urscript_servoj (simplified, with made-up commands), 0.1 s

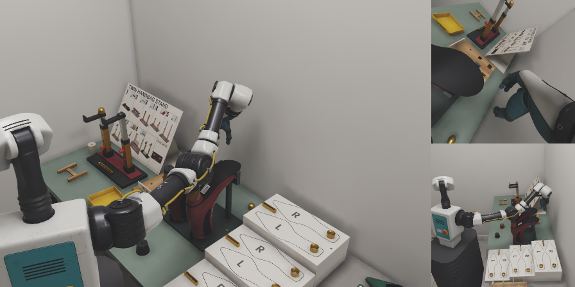R joints 82 48 48 43 -106 -54, 532 -610 257, -5 -11 -99, 88 46 -10, 46, tips 15 16 125, 24 77 125, 6 77 126, -10 40 66, -21 39 59. Torso joints 224. Base. Camera -762 -154 1076, 81 -27 -52, -32 -95 0
servoj([1.4315, 0.8327, 0.8434, 0.7485, -1.8520, -0.9474])
rq_move(133)
set_thumb([0.015, 0.016, 0.125])
set_index([0.024, 0.077, 0.125])
set_middle([0.006, 0.077, 0.126])
set_ring([-0.010, 0.040, 0.066])
set_little([-0.021, 0.039, 0.059])
set_torso([0.224])
set_base([0.000, 0.000, 0.0000])

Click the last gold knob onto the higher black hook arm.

servoj([1.3122, 0.9719, 0.9623, 0.9413, -1.8736, -0.9786])
rq_move(132)
set_middle([0.006, 0.078, 0.125])
